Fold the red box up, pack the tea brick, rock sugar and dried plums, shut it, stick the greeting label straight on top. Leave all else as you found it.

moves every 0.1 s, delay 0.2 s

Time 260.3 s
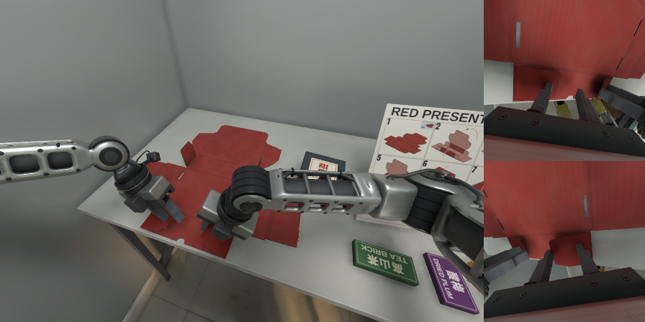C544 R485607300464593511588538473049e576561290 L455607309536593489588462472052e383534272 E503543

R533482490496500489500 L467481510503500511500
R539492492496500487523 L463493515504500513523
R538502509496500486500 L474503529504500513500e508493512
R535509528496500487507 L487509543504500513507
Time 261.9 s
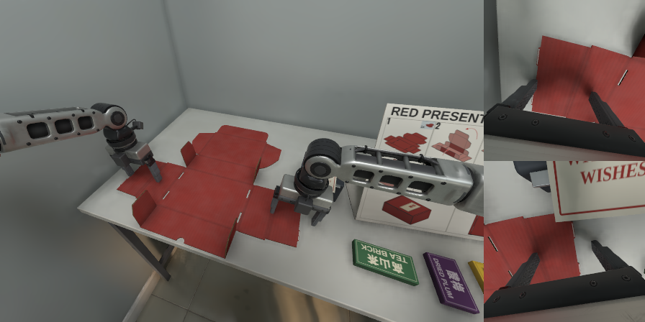C543 R535615313493600502595507471100e603552280 L422614349506600498595493471100e395536286 E503543

R490500501500501500500 L499496502
R487499501 L493496504500501499500
R489499501500501500500 L487500505
R492500502 L490504503
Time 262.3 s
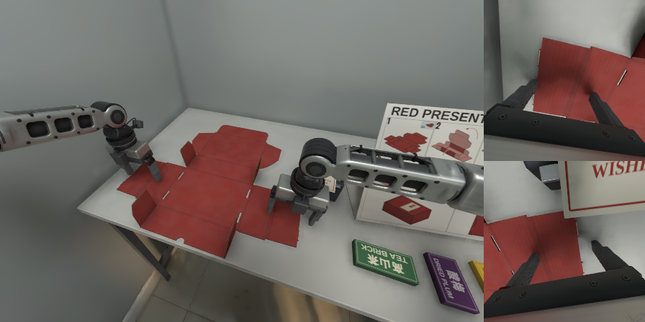C543 R532614314493600502595507470100e600553281 L421613350506600498595493469100e395535286 E503543

R495501502 L499506500
R493501502 L508505497
R490501503 L511502496
R491501503 L509501497
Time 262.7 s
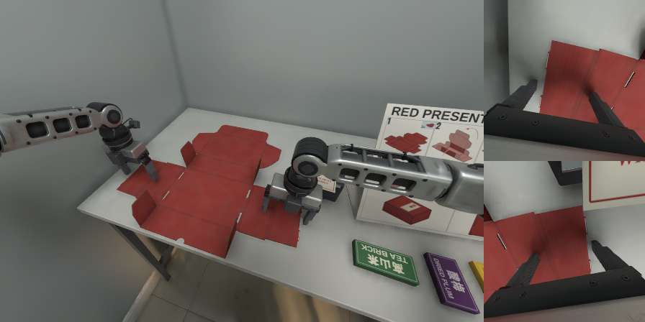C543 R529615314494600502595507469100e597553283 L419615350506600498595493470101e395536286 E503543

R495500502 L505501499
R496496501 L504497499
R496491501 L504491499e499494500
R494483502 L506484499e498488498
